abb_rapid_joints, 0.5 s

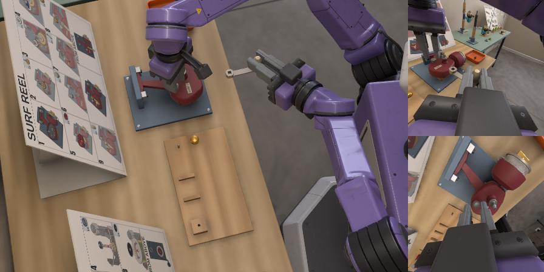R joints 141 34 56 77 87 122 -155, 530 -224 106, 0 0 -100, -56 -83 0, 21. L joints 151 3 78 118 -124 -50 132, 351 -232 146, 63 -75 -17, -77 -64 0, 16. Torso joints 465. Base. Camera 491 477 1321, -1 -42 -91, -100 8 -3
T_ROB_R: MoveAbsJ [140.7,33.6,55.9,76.9,87.5,121.9,-154.7], vmax, fine, tool0;
T_ROB_R: g_MoveTo 21.2;
T_ROB_L: MoveAbsJ [151.3,3.5,77.8,117.9,-124.1,-50.4,132.2], vmax, fine, tool0;
T_ROB_L: g_MoveTo 16.5;
Set_torso [464.7];
Set_base [0.0,0.0,0.0];

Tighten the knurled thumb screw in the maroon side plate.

T_ROB_R: MoveAbsJ [139.5,34.9,56.3,79.2,87.5,119.5,-152.3], vmax, fine, tool0;
T_ROB_R: g_MoveTo 0.2;
T_ROB_L: g_MoveTo 0.0;
